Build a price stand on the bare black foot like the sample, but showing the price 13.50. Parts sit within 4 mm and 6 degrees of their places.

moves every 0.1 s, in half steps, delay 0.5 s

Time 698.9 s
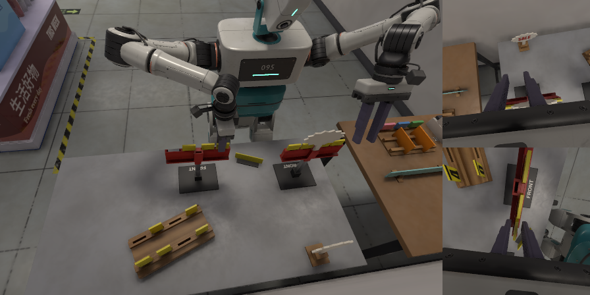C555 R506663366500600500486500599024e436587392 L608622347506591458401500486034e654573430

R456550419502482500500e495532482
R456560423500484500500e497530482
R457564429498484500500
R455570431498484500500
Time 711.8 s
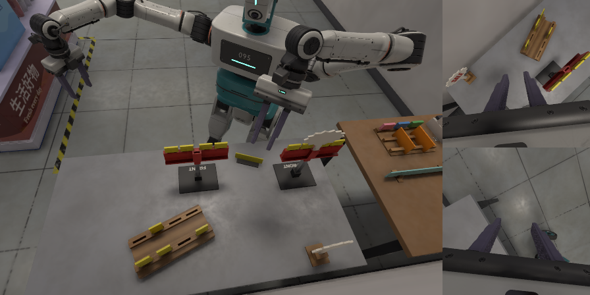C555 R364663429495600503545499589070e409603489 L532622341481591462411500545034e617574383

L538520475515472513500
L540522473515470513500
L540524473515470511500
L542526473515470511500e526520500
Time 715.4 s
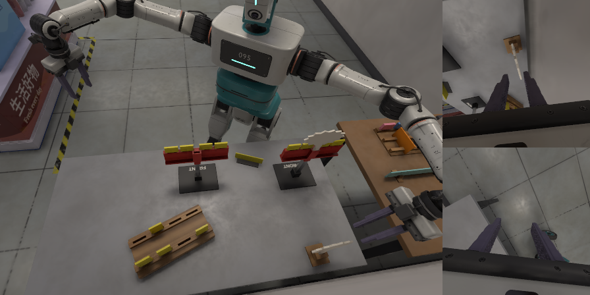C555 R364663429495600503545499589070e409603489 L612667292454588486516492402034e641612377

hold
hold
L492512499500500502500
L486526497
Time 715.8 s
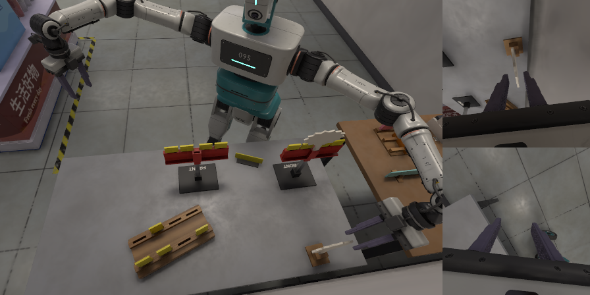C555 R364663429495600503545499589070e409603489 L609677290452587487522497402034e638615374

L482532495
L480534495498502500500
L479536493
L481536493500500500500
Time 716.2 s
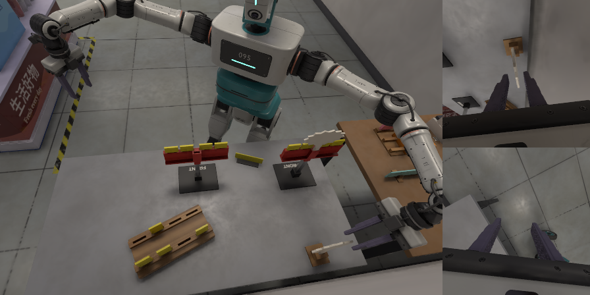C555 R364663429495600503545499589070e409603489 L609677290452587486522497402034e638615374

L484532495
L484526495
hold
L498504500
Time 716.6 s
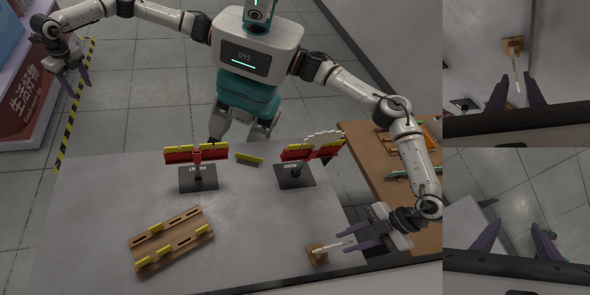C555 R363663429495600503545499589070e409603489 L605684289452586486521496402034e637618373

hold
L502500500500500500465
hold
hold
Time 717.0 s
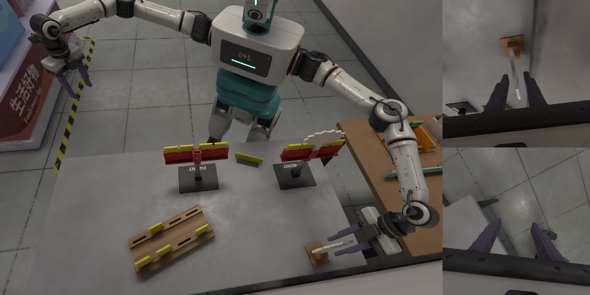C555 R364663429495600503545499589070e409603489 L601691288452586487521497402034e635620371

hold
hold
hold
hold
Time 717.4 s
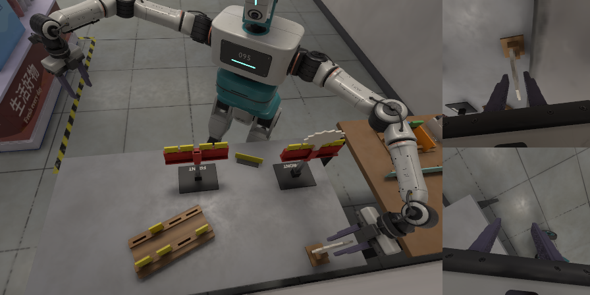C555 R364663429495600503545499589070e409603489 L601691288452586486521496402031e635620371

hold
L500478500
L500456500
L496440502
L488434505
L463434515504502502500e500470506
L436440527506504502500e501466510
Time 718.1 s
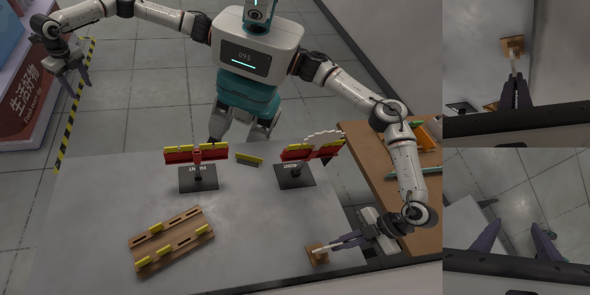C555 R364663429495600503545499589070e409603489 L601691288452586486521496402005e635620371

L416450536504504502500
L411458541504504502500
L411462545504504502500
L411462545
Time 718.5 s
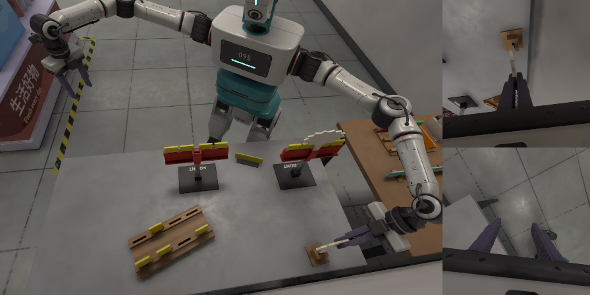C555 R364663429495600503545499589070e409603489 L600679288452586486521496402005e636616372

L411460545502502502500
L411460547504504502500e486472499
L413462546e482472495
L415460546502502502500e480472495
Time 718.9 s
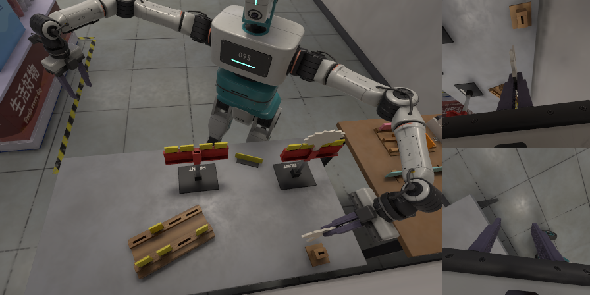C555 R363663429495600503545499589070e409603489 L584668295451586490519500402005e637610374

L415460548
L415458550500504500500
L416460552
L418460552
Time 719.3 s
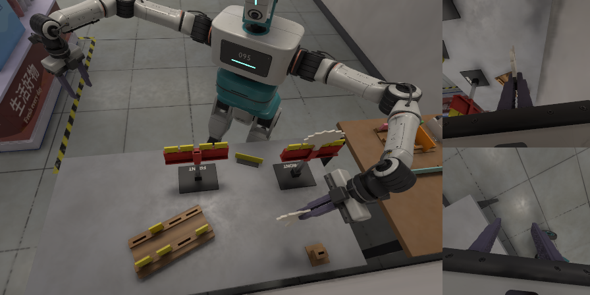C555 R364663429495600503545499589070e409603489 L564659305450586493517502401005e636605374

L420462554e464464497
L420462556500502502500e460460499
L420464560
L420462560500502500500
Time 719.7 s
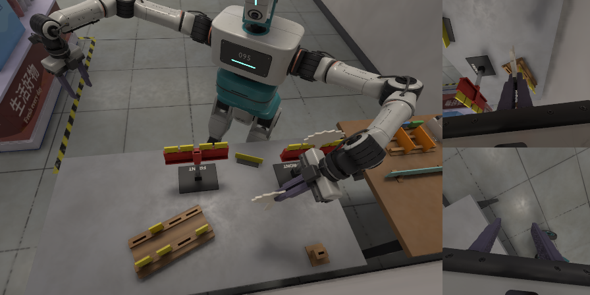C555 R364663429495600503545499589070e409603489 L545650316450587495515502401005e630599373

L422462560
L422462560
L424460560e447458512
L424458558498500502500
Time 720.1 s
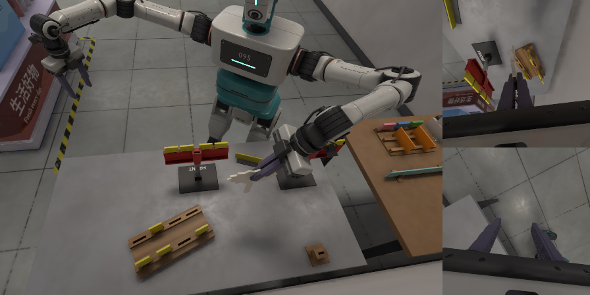C555 R364663429495600503545499589070e409603489 L526642328450587495514502401005e622591372

L424460558
L424468560498500500500
L435494551
L451520538
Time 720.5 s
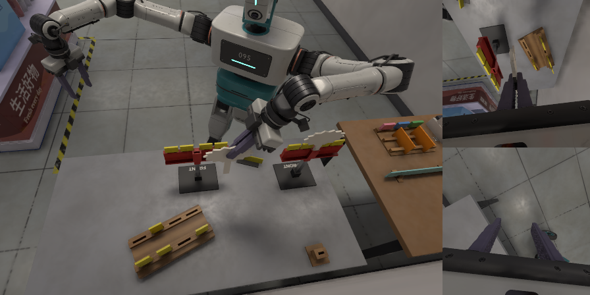C555 R363663429495600503545499589070e409603489 L509633341451587495513502401005e611583373

L475534520500498502500
L492534505
L500522500
hold
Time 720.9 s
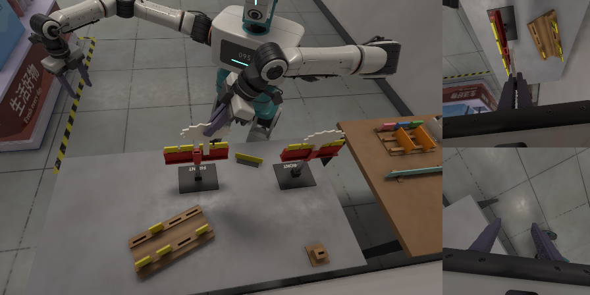C555 R364663429495600503545499589070e409603489 L492625354451587494513501401005e598575376

hold
hold
L502506500e500496504
L502514502500502498500
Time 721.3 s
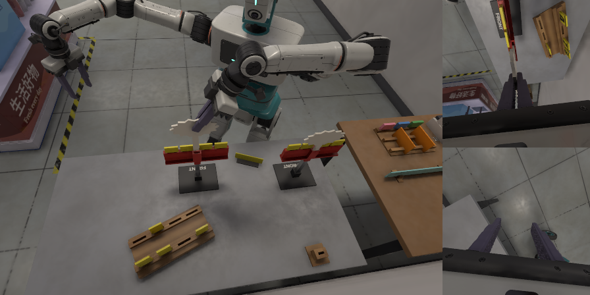C555 R364663429495600503545499589070e409603489 L485631359450587493515500401005e593574376

L502516502
L502516500
hold
L500504500
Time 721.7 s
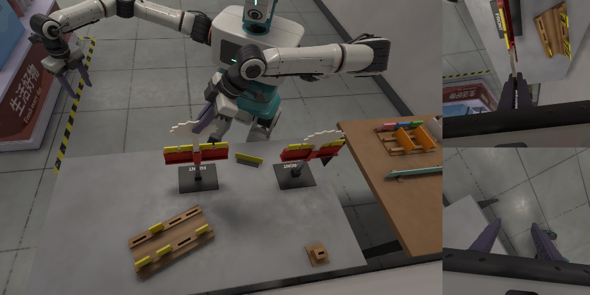C555 R364663429495600503545499589070e409603489 L485632359450587493515501401005e593574376

hold
L500500500
L500502500
L500512500
